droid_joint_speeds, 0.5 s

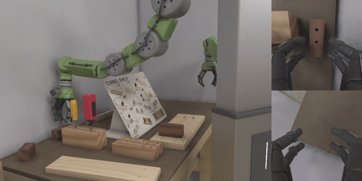R joints 20 9 36 70 128 137 38, 551 -368 162, 13 -5 -99, 34 94 0, 58, tips 18 -37 147, 18 37 147, -18 37 147, -18 -37 146. L joints 34 29 23 42 128 118 -41, 496 544 88, -14 16 -98, 82 57 -3, 47, tips 18 32 147, 18 -31 147, -18 -32 147, -18 32 147. Torso joints 784. Base. Camera -721 712 420, 90 -40 -17, -42 -91 -4

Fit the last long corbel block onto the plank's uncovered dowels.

[0.00, 0.00, 0.00, 0.00, 0.00, 0.00, 0.00, 0.54, 0.000, 0.000, 0.000, 0.000, 0.000, 0.000, 0.000, 0.000, 0.000, 0.000, 0.000, 0.000, 0.00, 0.07, -0.16, -0.05, 0.11, -0.21, 0.14, 0.62, 0.000, 0.000, 0.000, 0.000, 0.000, 0.000, 0.000, 0.000, 0.000, 0.000, 0.000, 0.000, 0.000, 0.000, 0.000, 0.000]
